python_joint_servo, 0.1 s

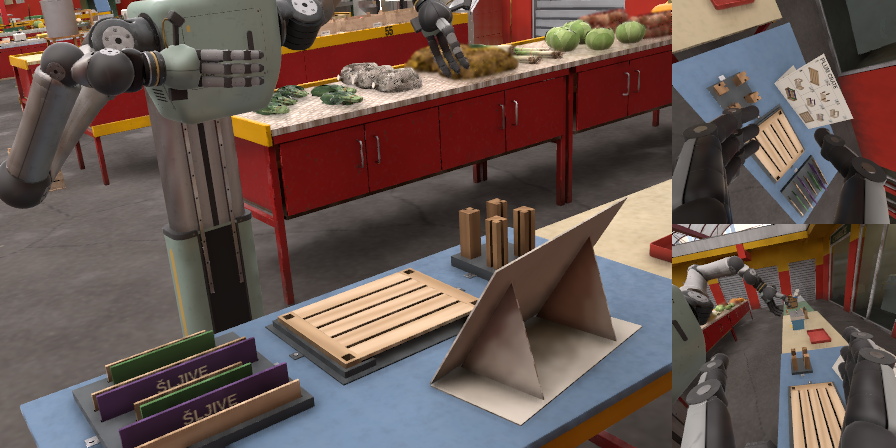R joints 22 47 12 129 -68 38 168, 407 -125 559, 4 100 -8, 100 -4 -8, 126, tips 0 -75 145, 23 74 147, 0 74 147, -23 74 147. L joints 45 122 -28 140 -53 10 -82, 422 422 481, 60 -4 -80, 65 -56 52, 64, tips 0 45 145, 23 -37 147, 0 -37 147, -23 -37 147. Torso joints 910. Base. Camera 1643 -779 722, -78 53 -34, 59 80 -10
right.servo_j([0.380, 0.819, 0.213, 2.254, -1.181, 0.659, 2.929])
right.gripper.move(0.126)
right.move_thumb(0.000, -0.075, 0.145)
right.move_index(0.023, 0.074, 0.147)
right.move_middle(0.000, 0.074, 0.147)
right.move_ring(-0.023, 0.074, 0.147)
left.servo_j([0.785, 2.132, -0.485, 2.440, -0.925, 0.167, -1.425])
left.gripper.move(0.064)
left.move_thumb(0.000, 0.045, 0.145)
left.move_index(0.023, -0.037, 0.147)
left.move_middle(0.000, -0.037, 0.147)
left.move_ring(-0.023, -0.037, 0.147)
torso.move(0.910)
base.move(0.000, 0.000, 0.000)

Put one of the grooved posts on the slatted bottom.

left.servo_j([0.780, 2.103, -0.544, 2.451, -0.910, 0.105, -1.279])
left.gripper.move(0.053)
left.move_thumb(0.000, 0.036, 0.145)
left.move_index(0.023, -0.034, 0.147)
left.move_middle(0.000, -0.034, 0.147)
left.move_ring(-0.023, -0.034, 0.147)
